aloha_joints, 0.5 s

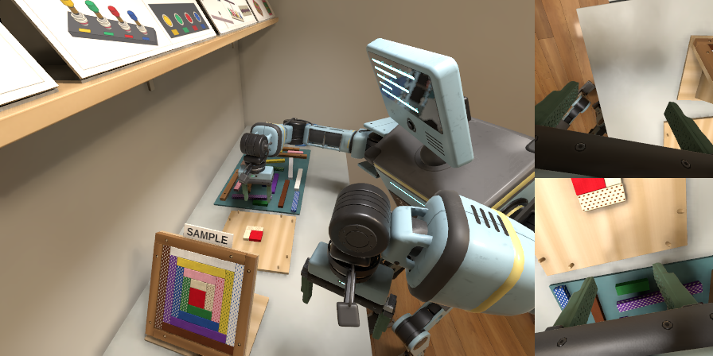R joints 124 55 -75 99 -89 104 -13, 538 -324 83, 0 0 -100, 84 -54 0, 72. L joints 159 31 -106 77 -63 99 80, 580 209 226, 0 -1 -100, 60 -80 0, 110. Torso joints 260. Base. Camera 779 404 666, -30 -78 -55, -92 38 -3
[2.778, 0.543, -1.846, 1.337, -1.096, 1.723, 1.405, 1.00, 2.166, 0.967, -1.302, 1.734, -1.549, 1.807, -0.235, 0.65, 0.260, 0.000, 0.000, 0.000]

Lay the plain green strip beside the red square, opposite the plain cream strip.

[2.778, 0.543, -1.846, 1.337, -1.096, 1.723, 1.405, 1.00, 2.150, 1.120, -1.302, 1.800, -1.540, 1.799, -0.317, 0.65, 0.260, 0.000, 0.000, 0.000]
